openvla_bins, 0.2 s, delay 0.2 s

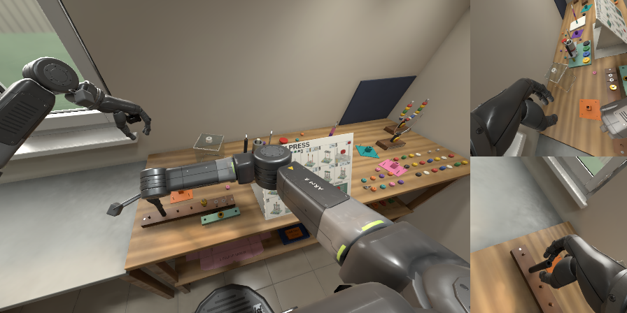R -288 170 580, -1 74 67, -71 -48 52, 29, tips 15 25 125, 24 68 125, 6 68 125, -10 41 66, -21 40 59. L -323 -78 529, 0 74 68, -64 52 -57, 27, tips 15 -26 125, 24 -68 125, 6 -68 125, -10 -40 66, -21 -39 59. Base. Head -15 42. Camera 634, 0 -74 -68

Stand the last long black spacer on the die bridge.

128 128 128 128 128 128 31 128 131 128 128 125 128 128 125 128 128 128 128 128 128 128 128 128 128 128 128 128 72 128 128 128 128 128 128 128 128 128 128 128 128 128 128 128 128 128 128 128 128
